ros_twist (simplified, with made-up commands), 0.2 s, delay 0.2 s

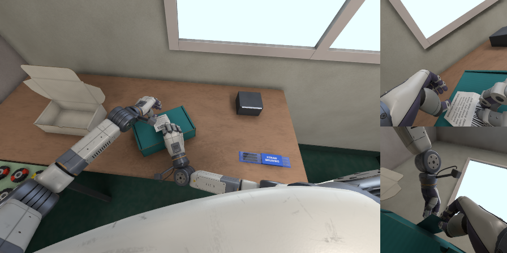R 515 -2 116, 95 14 -28, 28 0 96, 0, tips 15 42 123, 21 52 126, 3 53 125, -12 47 121, -28 49 109. L 618 17 110, 23 -29 -93, -82 46 -34, 22, tips 15 -29 124, 21 -65 125, 4 -66 125, -12 -66 121, -27 -68 109. Base. Head -14 57. Camera 118 -17 719, 52 -13 -84, -24 -97 0

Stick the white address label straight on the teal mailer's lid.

right_twist: {linear: {x: 0.000, y: 0.000, z: 0.000}, angular: {x: 0.00, y: 0.00, z: 0.00}}
right_gripper: {position: 0.000}
right_thumb: {thumb_x: 0.000, thumb_y: 0.000, thumb_z: 0.000}
right_index: {index_x: 0.000, index_y: 0.000, index_z: 0.000}
right_middle: {middle_x: 0.000, middle_y: 0.000, middle_z: 0.000}
right_ring: {ring_x: 0.000, ring_y: 0.000, ring_z: 0.000}
right_little: {little_x: 0.000, little_y: 0.000, little_z: 0.000}
left_twist: {linear: {x: 0.003, y: -0.008, z: -0.010}, angular: {x: 0.00, y: 0.00, z: 0.00}}
left_gripper: {position: 0.022}
left_thumb: {thumb_x: 0.000, thumb_y: 0.000, thumb_z: 0.000}
left_index: {index_x: 0.000, index_y: 0.000, index_z: 0.000}
left_middle: {middle_x: 0.000, middle_y: 0.000, middle_z: 0.000}
left_ring: {ring_x: 0.000, ring_y: 0.000, ring_z: 0.000}
left_little: {little_x: 0.000, little_y: 0.000, little_z: 0.000}
cmd_vel: {linear: {x: 0.000, y: 0.000}, angular: {z: 0.00}}
head: {pan: 0.00, tilt: 0.00}
